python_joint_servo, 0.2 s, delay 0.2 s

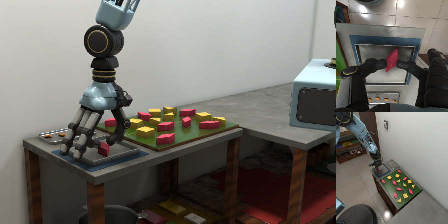R joints 4 45 8 112 -9 23 -60, 669 30 818, 1 3 -100, 36 93 3, 21, tips 0 -24 158, 30 101 174, 0 20 160, -30 101 174. Torso joints 535. Camera 99 906 1174, 39 -89 -24, -91 -41 2
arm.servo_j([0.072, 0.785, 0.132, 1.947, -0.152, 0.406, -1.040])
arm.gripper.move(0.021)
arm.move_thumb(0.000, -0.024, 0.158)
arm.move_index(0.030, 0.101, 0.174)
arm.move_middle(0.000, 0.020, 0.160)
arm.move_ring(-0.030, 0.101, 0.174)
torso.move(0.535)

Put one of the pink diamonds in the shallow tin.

arm.servo_j([0.070, 0.797, 0.129, 1.946, -0.155, 0.395, -1.039])
arm.gripper.move(0.007)
arm.move_thumb(0.000, -0.021, 0.157)
arm.move_middle(0.000, 0.015, 0.158)
